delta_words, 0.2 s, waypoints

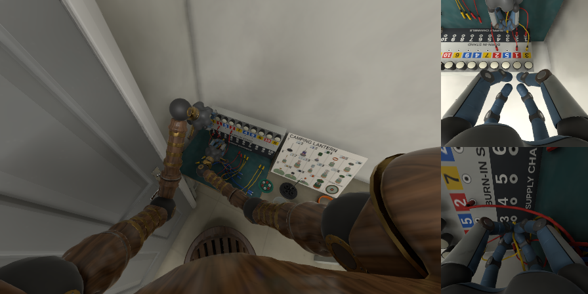R 10 880 672, 43 12 89, -67 70 23, 1, tips 0 -13 174, 10 0 173, 0 8 172, -9 0 172. L -65 576 600, 29 74 60, -87 47 -16, 20, tips 0 20 179, 20 0 179, 0 -20 179, -20 0 179. Base. Head -10 54. Camera 945, 0 81 58, 100 0 0

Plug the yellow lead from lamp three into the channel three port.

R right 4 away 6 close 1t500513492i483500488m500484489r516499489 L right 0 close 1t500500500i501500501m500500500r500500500 B500500500 E500500
